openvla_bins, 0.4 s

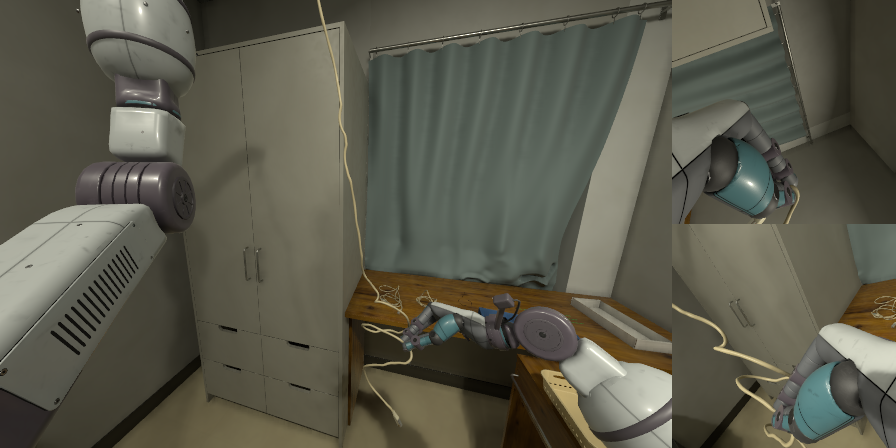R 168 273 522, -84 55 5, -7 -20 98, 0, tips 21 49 153, 25 64 155, 6 62 153. L -93 -569 396, 92 -20 -34, -30 19 -93, 0, tips 20 -50 153, 30 -63 155, 6 -62 154. Base. Head 17 11. Camera 788, 0 -98 -20

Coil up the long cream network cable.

90 193 148 129 134 110 1 128 128 128 128 128 128 128 128 128 128 128 128 128 128 128 0 128 128 128 128 128 128 128 128 128 128 128 128 128 128
